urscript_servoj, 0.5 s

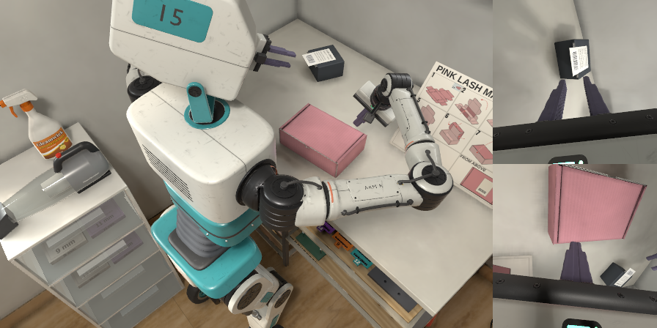R joints 82 39 -81 89 94 -70 48, 548 -99 143, 14 41 -90, -3 91 41, 0. L joints 89 63 -115 90 87 -3 -86, 658 299 124, 78 -40 -48, 43 -21 88, 35. Torso joints 365. Base. Camera -260 -551 1081, 37 50 -78, 72 -69 -9
servoj([1.4344, 0.6781, -1.4172, 1.5537, 1.6359, -1.2183, 0.8356]) # right
rq_move(255) # right
servoj([1.5564, 1.0947, -2.0085, 1.5695, 1.5132, -0.0503, -1.5037]) # left
rq_move(184) # left
set_torso([0.365])
set_base([0.000, 0.000, 0.0000])

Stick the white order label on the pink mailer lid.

servoj([1.4210, 0.7167, -1.4170, 1.6038, 1.6253, -1.1965, 0.8469]) # right
servoj([1.0594, 1.0610, -1.3482, 1.3772, 2.1496, -0.2468, -2.4162]) # left
set_torso([0.368])
set_base([0.000, 0.000, -0.0002])
